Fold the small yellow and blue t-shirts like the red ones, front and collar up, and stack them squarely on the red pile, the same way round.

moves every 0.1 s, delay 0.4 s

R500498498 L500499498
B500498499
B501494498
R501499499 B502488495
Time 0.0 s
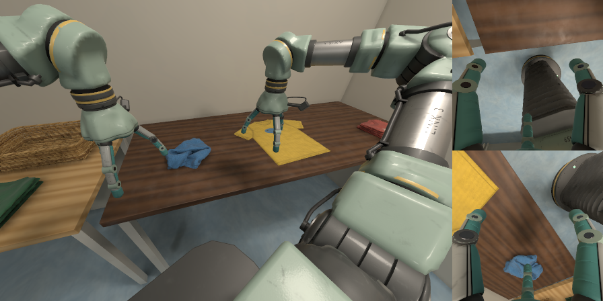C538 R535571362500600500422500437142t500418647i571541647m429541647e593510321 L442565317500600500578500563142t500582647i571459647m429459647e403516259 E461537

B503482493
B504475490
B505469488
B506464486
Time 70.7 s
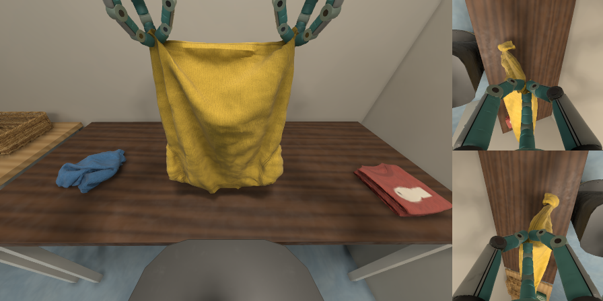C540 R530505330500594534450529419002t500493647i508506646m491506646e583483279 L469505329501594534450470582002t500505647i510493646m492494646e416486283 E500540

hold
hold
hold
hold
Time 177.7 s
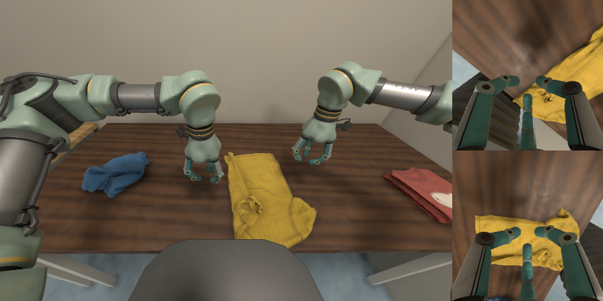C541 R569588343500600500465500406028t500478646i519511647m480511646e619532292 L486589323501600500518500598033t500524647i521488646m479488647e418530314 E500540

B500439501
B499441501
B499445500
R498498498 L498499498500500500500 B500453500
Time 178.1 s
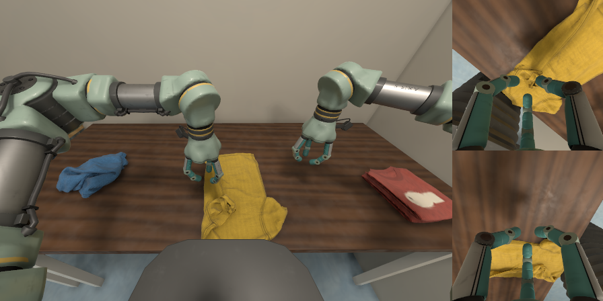C541 R568589343500600500465500406028t500478646i519511647m480511646e617532293 L485588323500600500518500598033t500524647i521488646m479488647e416530314 E500540

B500462500
B500472500
R496498499500499499500 B500484500
hold
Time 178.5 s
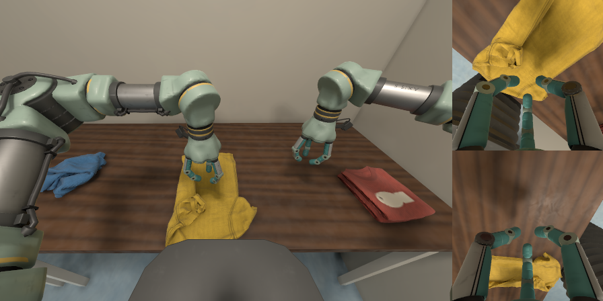C541 R567589343499600500465500406028t500478646i519511647m480511646e616532293 L485588323500600500518500598033t500524647i521488646m479488647e414530314 E500540

hold
hold
hold
hold
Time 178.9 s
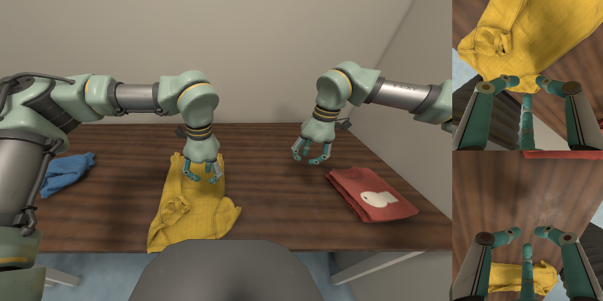C541 R567589343500600500466500406028t500478646i519511647m480511646e615532293 L484589323500600500518500598033t500524647i521488646m479488647e413530314 E500540

hold
hold
hold
hold
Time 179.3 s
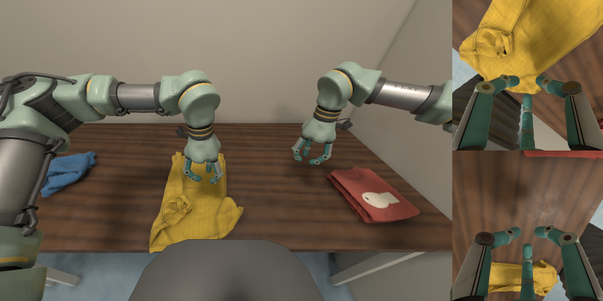C541 R568589343500600500466500406028t500478646i519511647m480511646e618532293 L485589323500600500518500598033t500524647i521488646m479488647e416530314 E500540

R495500496500501500500 L499500503500503500500t500502500i502499500m499499500
R491502494500502500500 L501502508500506500500
R486505490500503500500 L502504515501511499500
R481506488500504500500 L503506520501514499500m499500500
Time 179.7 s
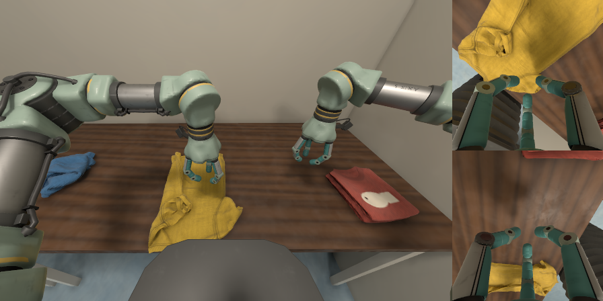C541 R568589343500600500466500406028t500478646i519511647m480511646e617532293 L485589323500600500518500598033t500524647i521488646m479488647e416530314 E500540

R477508486500505500500 L502508524501517499500
R474508484500505500500 L503509526501519499500
R474509484500506500500 L503509527501520499500
R474509483500506500500 L503509527501520499500
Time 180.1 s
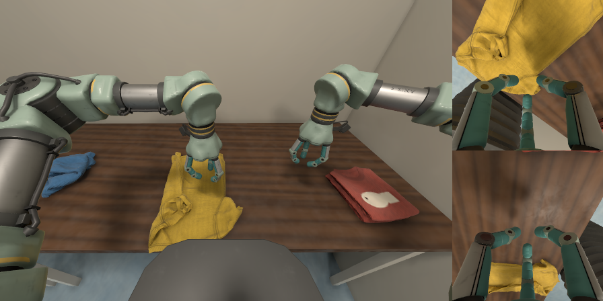C541 R564590341500600500463500407028t500478646i519511647m480511646e617533294 L486590328501600500528499596036t500526647i523487646m478487647e417531315 E500540

R473509483500506500500 L504508527501519499500
R473509483500505500500 L504508527501519499500
R473509483500505500500 L504508527501520499500
R474509483500506500500 L503508527501520499500
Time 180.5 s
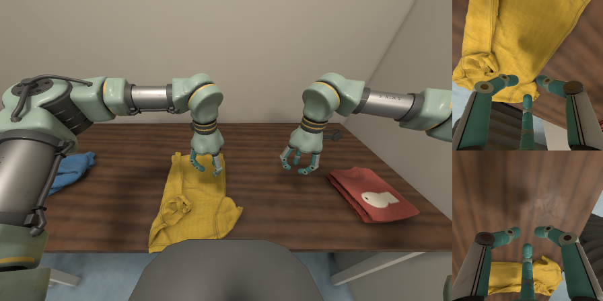C541 R555594335500600500457500410028t500478646i519511647m480511646e614535297 L488593337502600501549498587036t500526647i523487647m478487647e419532316 E500540

R474509483500506500500 L503509527501520499500
R474509484500506500500 L504508528501520499500
R473508484500506500500 L504509527501520499500
R473509484500506500500 L504508528502519498500
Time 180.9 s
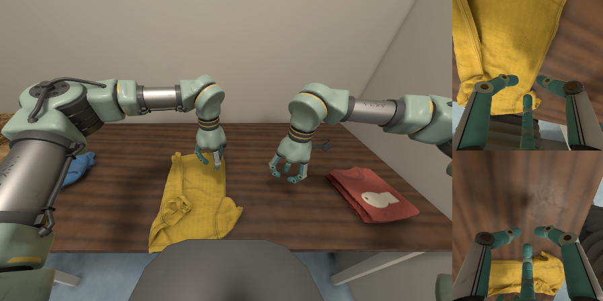C541 R546597330500600500451500413028t500478646i519511647m480511646e610537301 L489597347503600501568498573036t500526647i523487647m478487647e423534317 E500540

R473509483500505501500 L504508527502519498500
R474509483500505501500 L503508527501520499500
R474509483500505500500 L503508527501520499500
R475509484500506500500 L504508527501520499500
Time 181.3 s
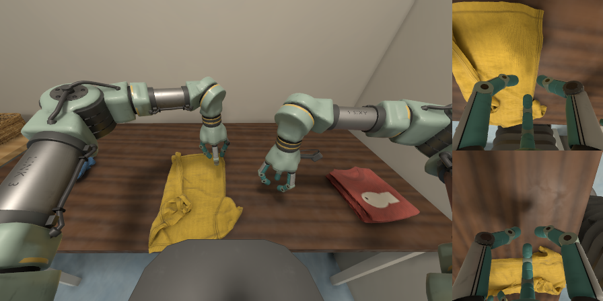C541 R537601325501600500445501417028t500478646i519511647m480511646e604540306 L491600357505600500583496555036t500526647i523487647m478487647e429536319 E500540

R476508485500505500500 L504507525501518499500
R479507487500505500500 L503506521501515499500
R484505489 L502505516501512499500
R489503492500503500500 L501503510501508499500
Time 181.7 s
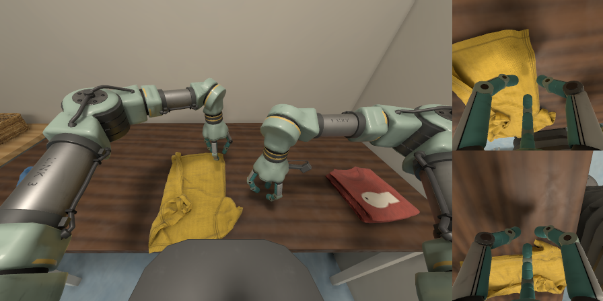C541 R529605319500600500439500420028t500478646i519511647m480511646e598543310 L492603367506600500594494534036t500526647i523487647m478487647e435539321 E500540

R494501495 L500501505501505500500
R497500497
hold
hold
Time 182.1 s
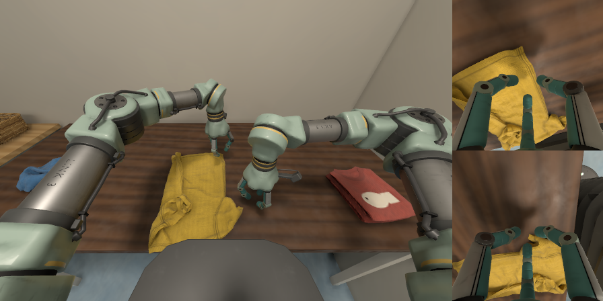C541 R523607316500600500436500423028t500478646i519511647m480511646e592545313 L493606373507600499598493519036t500526647i523487647m478487647e441542321 E500540

hold
R497501499500499500500t500502500i497498499m502499500 L500501500t500501500i501500500m499499500
R495504499500497500500t500510496i487492493m512493494 L500504501
R492507500500496500500t500502499i496498498m503499499 L501508502500501501500
R490510500500495500500t500509496i488493494m512494494 L501510503500502501500
R489512500500494500500t500497502i505503503m496503503 L501513503500502501500
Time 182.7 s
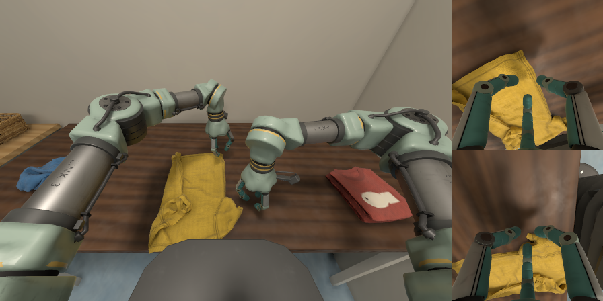C541 R522607315500600500435500424028t500478646i519511647m481511646e591546314 L494606374507600500598493517036t500526647i523487647m477487647e442542322 E500540

R488513499500492500500t500502500i498499500m503498500 L501514504501502501500
R488514499500491500500t500495503i507504504m494504504 L501516504501503502500
R490515499500490500500i505503503 L501516503501503502500
R493516499500492500500 L501518502500502502500
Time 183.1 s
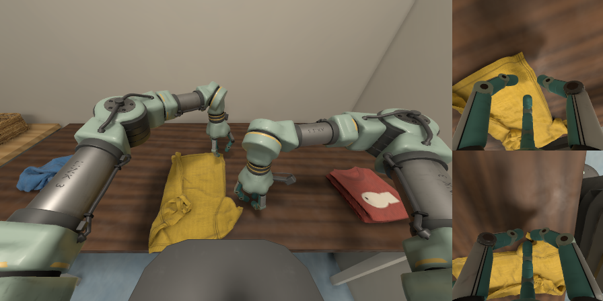C541 R519610315500600500439500421008t500486643i509505642m490506642e588548315 L494609376506600500599494515038t500527647i523487647m477486647e445544322 E500540

R495516499500494500500m498501501 L501517502
R496515499 L500516501
R498513499500498500500 L499514500500500501500
R498510499501498500500 L499510499
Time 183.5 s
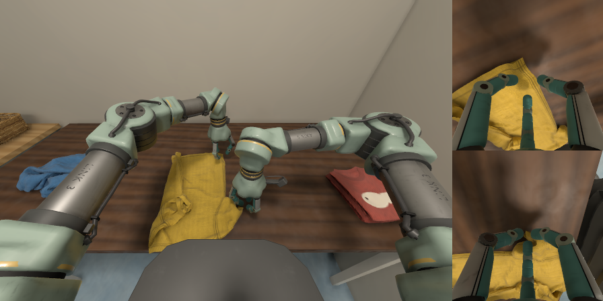C541 R516616315500600500448500415020t500482646i515509646m485509646e585551317 L495615377504600500599496512038t500527647i524487647m477486647e448548322 E500540

R499507499 L499507499
hold
hold
Rm498501501
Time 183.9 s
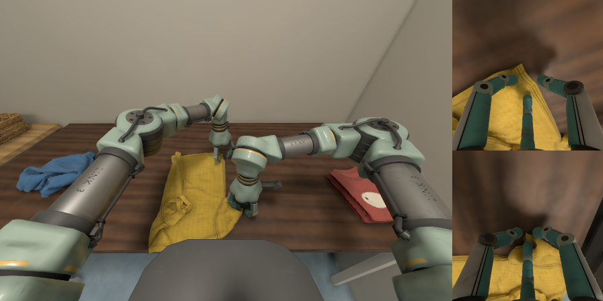C541 R515621315500600500451500413022t500481647i516509647m484509647e584554318 L495621378503600500599497512038t500527647i524487647m477486647e451552322 E500540

Rm497501501
hold
Li500499501
Rt500505500i495498500m501499502 Lt500494500i496502500m504503500
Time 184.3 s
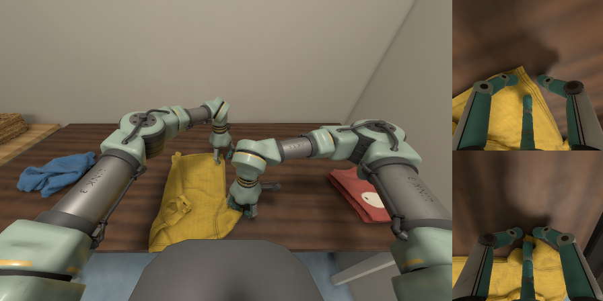C541 R514622316500600501453501412021t500481647i516509647m485509646e584555318 L495622379502600500599498512038t500527647i523487646m476486647e451552323 E500540

Rm502499501 L499501498
Rt500505500i495497500m502498501 L498501497t500494500i496502500m504502500
Rt500505500i495497500m503498501 L498501497500500500500t500494500i496502500m504502500
Rt500505500i495497500 Lt500494499i496502500m504502500
Rt500505500i495497500m503498501 L498501498t500494499m504502500
Rt500505500i495497500m503498501 L498501498t500495500i496502500m504502500
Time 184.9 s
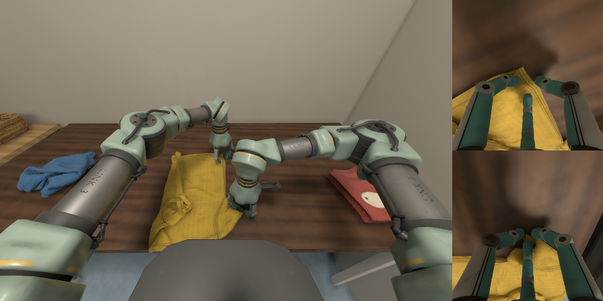C541 R514622316500600501453500412014t500486647i513508647m487508646e584555318 L495622379502600500599498512030t500522647i520489646m479488646e451552323 E500540

Rt500505500i495497500m503498501 L497501497t500496500m504502500
Rt500506500i494497499m499501501 Lt500496500i497501500m504502500
Rt500506500i493496499m499501500 Lt500495500i497501500m504501500
Rt500507496i489494494m508495496 L498500498m504501500
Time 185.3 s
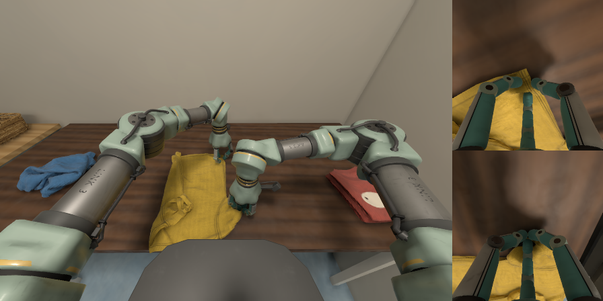C541 R514622316500600501453500412002t500492647i508504648m491505646e584555318 L494622378502600500599498512018t500514646i516491646m484491646e450552323 E500540

Rt500519487i474485480m524486484 L497500498t500495500i497501501m504501501
Rt500530477i463478463m536480469 Lt500495500i497502501m504502501
Rt500532474i460476457m537480464 L497501498t500494499i496502500m504502500
Rt500532475m536480465 Lt500496499i495503500m501501500
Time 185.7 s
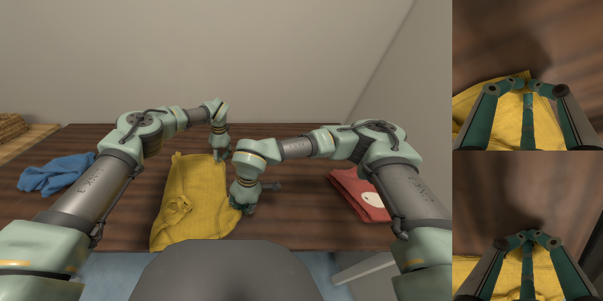C540 R514622316500600501453501412000t500495648i506504649m490505647e584554318 L494622378502600500599498512009t500509647i513493646m488493646e449552323 E500540

L497502498t500498498i494503499m501501499
L497502498i494503499
Lt500490495i491505495m510506495
Lt500478487i477512483m525514483
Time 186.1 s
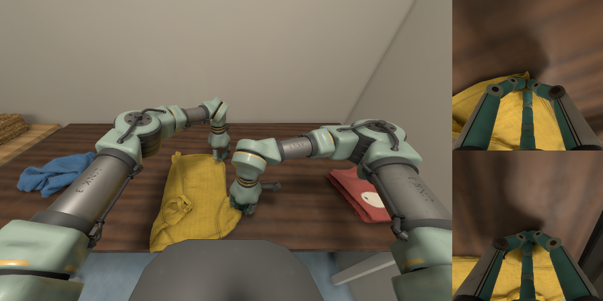C540 R515622316500600500452501412000t500496647i505504648m494503645e584554318 L493622378502600500599498512006t500508648i511494647m489493648e448552323 E500540

Lt500468478i466519468m536520469
Lt500466474i464521463m538522463
L498501498t500467475m538522464
Li464521464
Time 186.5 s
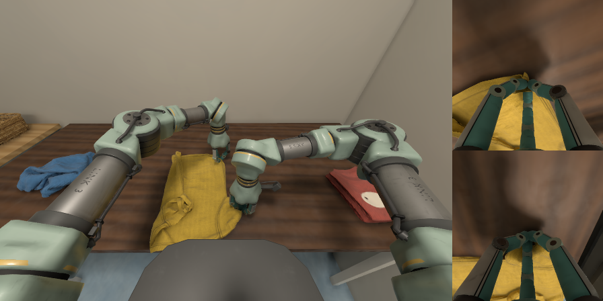C541 R515622316500600500452501412000t500496647i505504648m494503645e584554318 L493622378502600500599498512003t500507647i508495647m490494647e448552323 E500540

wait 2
R501499498500501500500 L498499498500500499500
R502496496500502500500 L498497498500500497500
R505493494500504500500 L497495498500500495500
R506491493500507500500 L497492498500500494500
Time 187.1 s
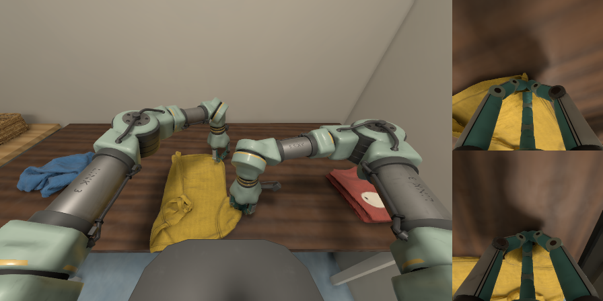C541 R515622316500600500452501412000t500496647i505504648m494503645e584554318 L493622377502600500599498512003t500507647i508495647m490494647e447552323 E500540

R507492492500509500500 L497492498500500494500
R507494492500510500500 L498492498500500494500
R506496493500510500500 L498494499500500495500
R505497494500509500500
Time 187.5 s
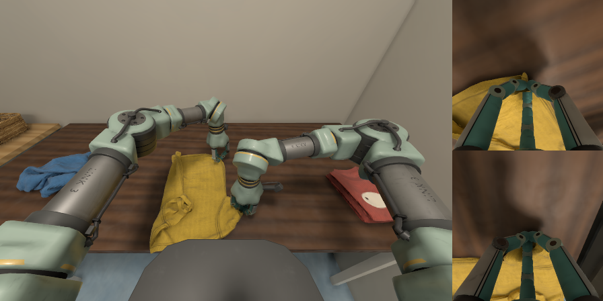C541 R516621314500600500450500413000t500496647i504505648m494503645e584554317 L492621377506600500599494512003t500506647i508495647m490493647e445551323 E500540

R504498495500507500500 L499496499500500498500
R504498496500506500500 L499497498500500498500
R502499497 L499497498
hold
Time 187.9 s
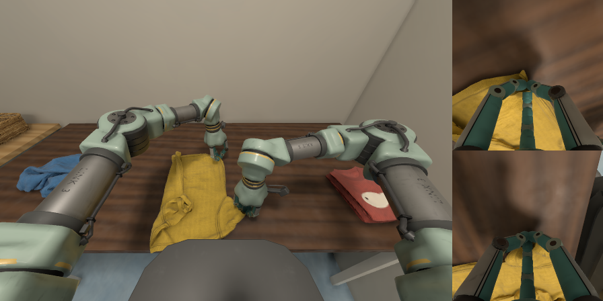C541 R518619312500600500439500421000t500496647i504505648m494503645e588554316 L492619377513599500599488512003t500506647i508495647m490493647e440551322 E500540

hold
hold
R499495499500499500500 L499497498500500498500
R497492498 L498496498500500495500
